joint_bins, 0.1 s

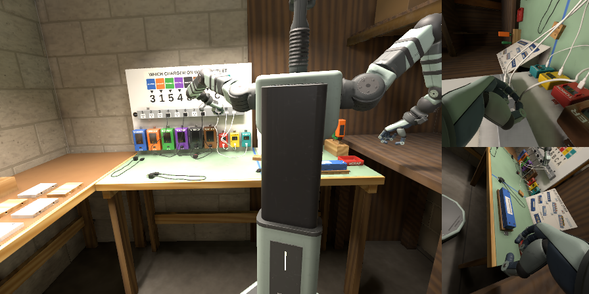R joints 152 35 -46 117 -37 -34 -104, 333 -379 174, 0 0 -100, 42 91 0, 14, tips 14 21 90, 14 58 91, 5 37 62, -9 33 55. L joints 129 50 -26 52 -66 -34 -84, 556 527 279, 60 16 -79, -34 94 -7, 0, tips 15 -29 92, 16 -45 93, 6 -37 53, -8 -35 48. Torso joints 829. Base. Camera -820 -64 447, 89 38 -25, 38 -92 -5

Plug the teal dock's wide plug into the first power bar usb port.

128 128 128 128 128 128 128 45 128 128 128 128 128 128 128 128 128 128 128 128 127 128 130 126 128 126 129 0 128 128 128 128 128 128 128 128 128 128 128 128 128 128 128 128
